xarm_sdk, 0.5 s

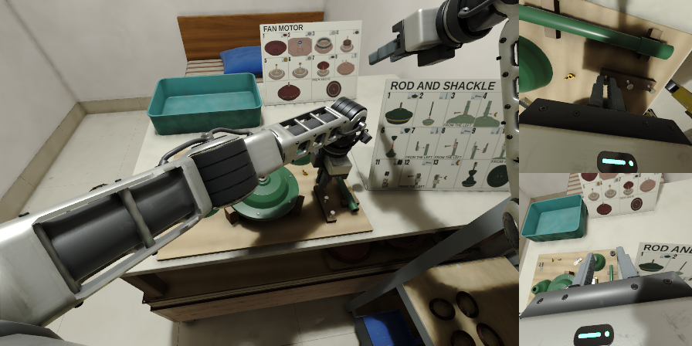R 602 -170 345, 70 32 -64, 42 -91 0, 40. L 506 -103 55, -1 2 -100, -96 -29 0, 9. Base. Head 8 49. Camera 117 11 512, 65 10 -75, 15 -99 0
right.set_servo_cartesian([602.2, -170.4, 345.0, -180.0, -50.1, 25.0])
right.set_gripper_position(306)
left.set_servo_cartesian([506.3, -102.8, 54.9, 179.9, 1.1, -73.3])
left.set_gripper_position(70)
base.move(0.0, 0.0, 0.0)
head.move(8.4, 48.8)

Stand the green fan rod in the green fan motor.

right.set_servo_cartesian([598.1, -169.7, 325.3, -179.7, -49.6, 24.3])
left.set_servo_cartesian([524.1, -45.7, 140.3, 179.6, 1.1, -62.4])
left.set_gripper_position(1)
head.move(8.2, 48.7)
